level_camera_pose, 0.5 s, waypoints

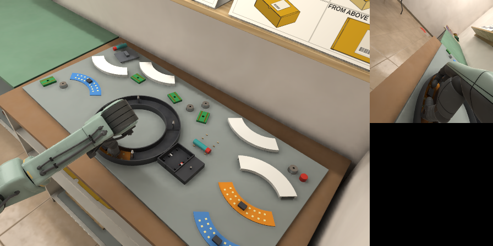R -211 729 588, 10 99 11, -74 0 67, 19, tips 22 28 130, 23 78 130, 8 53 79, -14 51 69. Base. Camera 1510, 4 72 69, 100 -5 0
R447682397510599511426500567019t500500500i500500500m500500500r500500500 B500500500

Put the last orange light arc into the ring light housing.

R447678397510599511426500567016t500503499i500503500m500499510r501497509
